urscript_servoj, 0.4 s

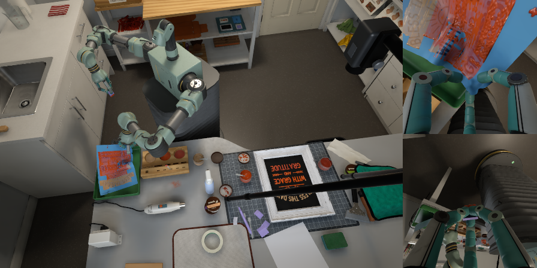R joints 102 70 -87 124 -97 101 49, 369 -263 198, -3 34 -94, -91 38 17, 1, tips 0 -8 146, 7 1 146, -9 7 147. L joints 88 23 -101 115 -147 99 9, 491 65 43, 34 2 -94, 53 -83 18, 30, tips 0 23 132, 20 -11 133, -20 -12 133. Torso joints 264. Base. Camera 542 931 1280, -30 -44 -84, -76 65 -7
servoj([1.7738, 1.2163, -1.5161, 2.1589, -1.6985, 1.7643, 0.8466]) # right
rq_move(253) # right
set_thumb([0.000, -0.008, 0.146]) # right
set_index([0.007, 0.001, 0.146]) # right
set_middle([-0.009, 0.007, 0.147]) # right
servoj([1.5342, 0.4092, -1.7685, 2.0011, -2.5742, 1.7239, 0.1647]) # left
rq_move(201) # left
set_thumb([0.000, 0.023, 0.132]) # left
set_index([0.020, -0.011, 0.133]) # left
set_middle([-0.020, -0.012, 0.133]) # left
set_torso([0.264])
set_base([0.000, 0.000, 0.0000])

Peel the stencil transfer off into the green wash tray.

rq_move(255) # right
set_thumb([0.000, 0.003, 0.141]) # right
set_index([-0.008, -0.005, 0.137]) # right
set_middle([0.006, -0.004, 0.137]) # right
servoj([1.6105, 0.4257, -1.7317, 2.0293, -2.5022, 1.7641, 0.1327]) # left
rq_move(176) # left
set_thumb([0.000, 0.030, 0.132]) # left
set_index([0.026, -0.015, 0.133]) # left
set_middle([-0.026, -0.015, 0.133]) # left
set_base([0.000, 0.000, 0.0001])
